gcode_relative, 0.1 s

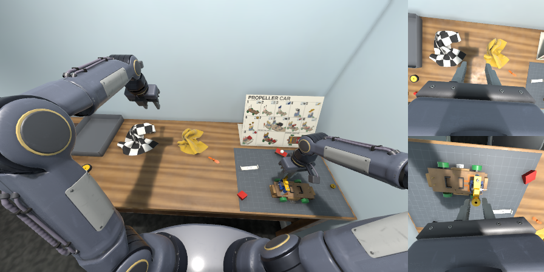R 377 -342 122, 1 0 -100, -15 99 0, 28. L 569 253 331, 41 0 -91, 0 -100 0, 43. Base. Camera 51 3 728, 67 3 -75, 5 -100 0

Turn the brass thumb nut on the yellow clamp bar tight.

G4 P0
